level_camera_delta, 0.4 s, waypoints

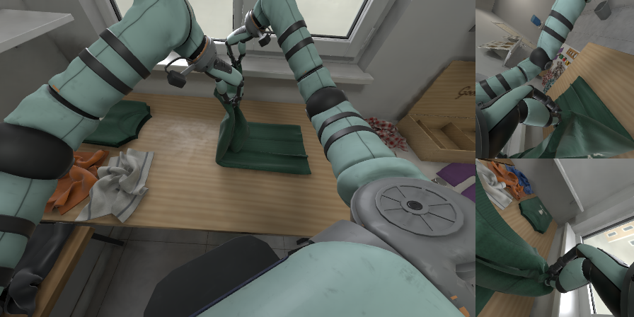R 2 251 591, 1 98 21, -96 -5 28, 0, tips 12 31 104, 18 39 105, 3 40 106. L -9 251 360, 1 99 17, -99 3 -13, 0, tips 13 -35 105, 18 -46 105, 3 -43 106. Base. Head -26 49. Camera 1383, 4 81 59, 100 -4 0

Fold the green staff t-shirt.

R500500500500500500500t506539477i496476484m502485490 L500500500500500500501t505458474i498524487m501514492 B451407502
